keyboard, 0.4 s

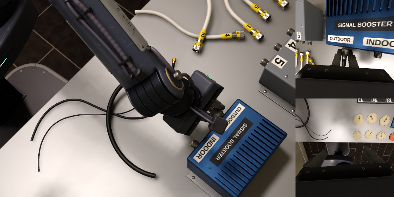R -390 477 106, 0 100 0, -58 0 -81, 110. L 70 736 271, 48 86 15, -59 44 -67, 19. Camera 780, -8 92 38, 100 9 0

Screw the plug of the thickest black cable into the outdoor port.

L> i15 l13 x19
